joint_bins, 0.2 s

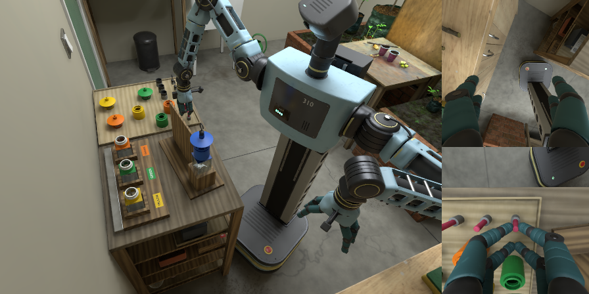R joints 3 135 -70 128 -61 19 98, 177 -504 878, 0 0 -100, 40 91 0, 6, tips 18 -10 131, 19 12 131, -19 5 131, -19 -8 131. L joints 90 80 -72 133 -78 103 -36, 340 277 1069, 0 0 -100, 0 -100 0, 112, tips 19 66 131, 19 -66 131, -19 -66 131, -19 66 131. Torso joints 718. Base. Camera 784 278 1708, -51 -45 -74, -70 71 5

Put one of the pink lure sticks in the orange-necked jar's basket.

129 129 128 129 129 129 127 0 128 128 126 128 124 126 128 122 125 128 132 124 128 128 128 128 128 128 128 255 128 128 128 128 128 128 128 128 128 128 128 128 128 128 128 128
